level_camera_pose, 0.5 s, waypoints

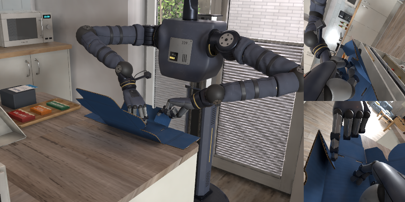R -43 491 1186, 0 100 -1, 48 -1 -88, 49, tips 15 16 124, 24 80 126, 6 80 125, -10 40 66, -22 39 60. L 73 475 1150, -52 85 -12, 67 31 -68, 0, tips 33 -78 95, 29 -111 121, 5 -40 64, -10 -38 58, -22 -38 54. Base. Camera 1379, 1 32 95, 100 -2 0
R489623546500600499548499412049t500500500i500500500m500500500r500500500l500500500 L518619537448585488567531432000t500500500i500500500m500500500r500500500l500500500 B500500500

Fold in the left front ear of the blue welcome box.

R488627547500600500548500412067t500485500i500503500m499502501r500500501 L518620537449585489567531432000t501501501i500502501
